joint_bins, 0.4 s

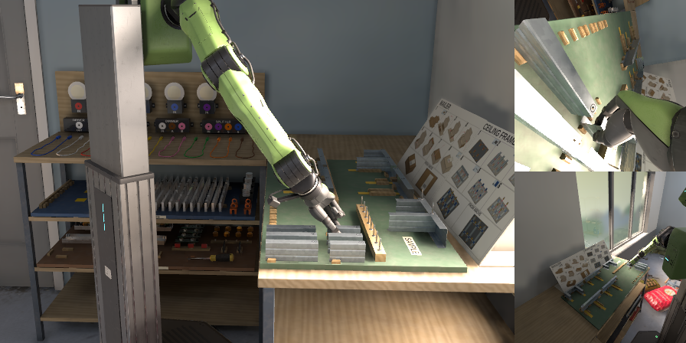R joints -45 60 47 40 0, 150 -680 49, 31 -56 -77, 72 66 -19, 0, tips 15 40 125, 23 52 124, 8 52 126, -10 40 62. Torso joints 886. Base. Camera -792 -1576 579, 59 76 -28, 79 -61 0

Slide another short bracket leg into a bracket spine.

127 129 128 130 129 0 128 128 128 128 128 128 128 128 128 128 129 125 128 128 128 128
